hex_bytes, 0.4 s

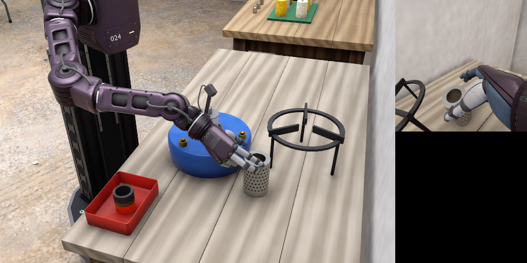R 103 563 749, 77 60 20, 25 0 -97, 78, tips 13 -6 105, 20 85 106, 5 85 105, -8 34 56, -18 33 50. Base. Camera 1474, -2 55 83, 100 3 0

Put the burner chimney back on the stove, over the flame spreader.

7CD80185E800800800085800800800800800800800800800800800800800800800800800800
